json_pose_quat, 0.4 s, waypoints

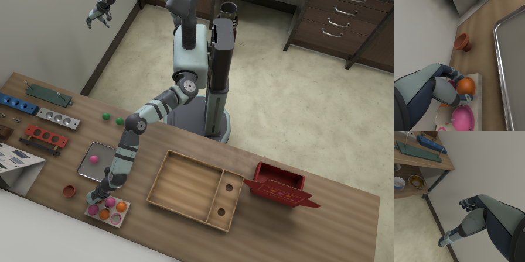R 538 -221 199, 0 0 -100, 100 1 0, 81, tips 13 -10 103, 18 89 104, 3 90 105, -11 90 102. L 480 663 28, 0 0 -100, -94 -35 0, 35, tips 12 -15 104, 20 -62 105, 5 -62 105, -9 -36 47. Base. Camera 46 899 1354, -2 -40 -92, -100 1 2
{"right": {"position": [0.538, -0.221, 0.199], "rotation": [0.001, -0.704, -0.710, -0.002], "gripper": 0.081, "thumb": [0.013, -0.010, 0.103], "index": [0.018, 0.089, 0.104], "middle": [0.003, 0.090, 0.105], "ring": [-0.011, 0.090, 0.102]}, "left": {"position": [0.480, 0.663, 0.028], "rotation": [0.001, -0.822, 0.569, 0.001], "gripper": 0.035, "thumb": [0.012, -0.015, 0.104], "index": [0.020, -0.062, 0.105], "middle": [0.005, -0.062, 0.105], "ring": [-0.009, -0.036, 0.047]}, "base": [0.000, 0.000, 0.000]}

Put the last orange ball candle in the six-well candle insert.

{"right": {"rotation": [-0.001, -0.707, -0.707, 0.002]}, "left": {"position": [0.481, 0.662, 0.070], "rotation": [0.000, -0.823, 0.568, -0.002], "gripper": 0.041, "thumb": [0.012, -0.011, 0.104], "index": [0.020, -0.066, 0.105], "middle": [0.005, -0.066, 0.105]}}
